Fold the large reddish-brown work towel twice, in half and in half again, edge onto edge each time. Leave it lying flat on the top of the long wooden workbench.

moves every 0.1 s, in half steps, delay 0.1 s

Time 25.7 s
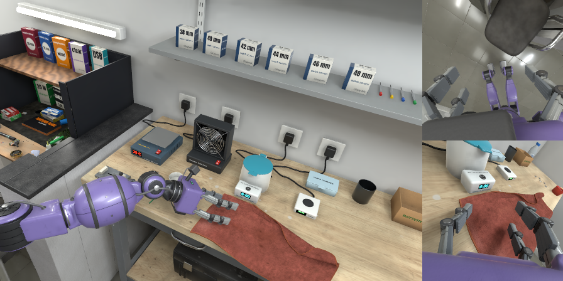C535 R526675411588544518531475408086e396651363 L232660412500600500594499533128e160637387

R501512498
hold
R494504503
R483504509499496502500
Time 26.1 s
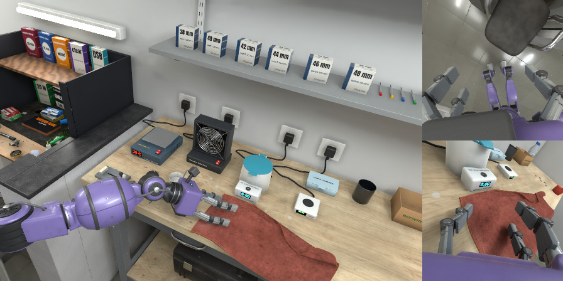C535 R526676411588544518531475408086e396651361 L232660412500600500594499533128e160637387

R478504511499494502500
R475504511500494500500
R473504515500494500500
R472504517501494503500
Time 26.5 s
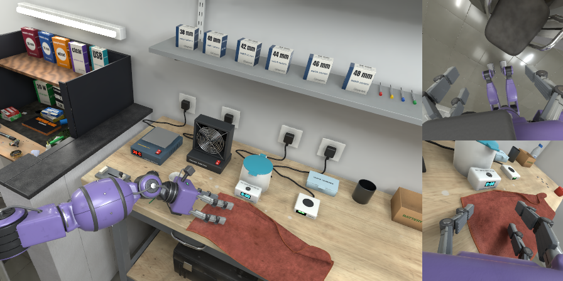C535 R522676413587544521534475409086e397647354 L232660412500600500594500533128e160637387

R469504519501494503500
R469504519499494502500
R480504512e498484487
R493504505502498501500e498490495
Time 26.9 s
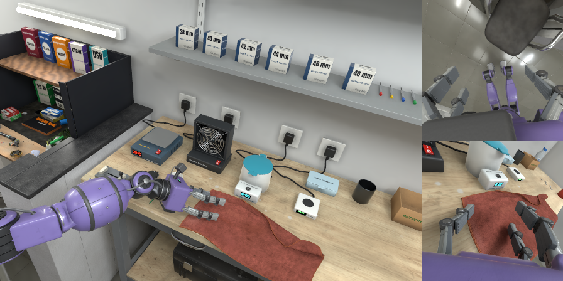C535 R515676416587544524538474411086e397643348 L232660412500600500594500533128e160637387

hold
hold
hold
R484504512501498503500e501506487
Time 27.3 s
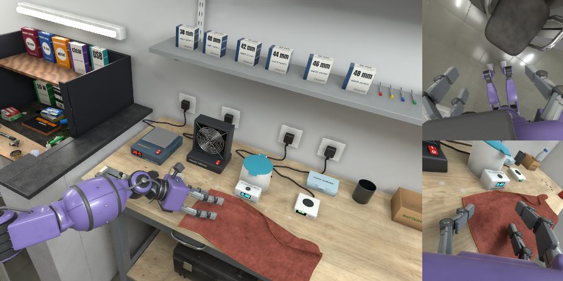C535 R514676416586544525538474411086e397641347 L232660412500600500594499533128e160637387

R471504518501496503500e504508477
R468504521502494501500e504504477
R467504523502494501500e503506479
R467504523501494503500e505514482
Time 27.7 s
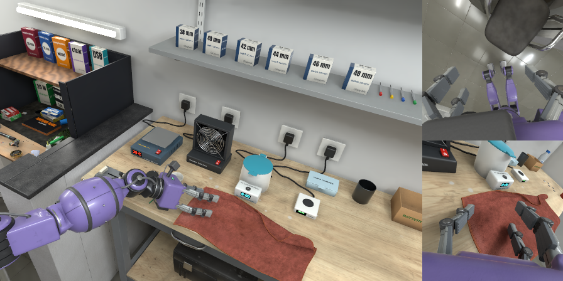C535 R510676419586544527540475412086e397642343 L232660412500600500594499533128e160637387

R468504524500496504500e501510487
R471504523500496504500
R472502521500496504500
R483490514
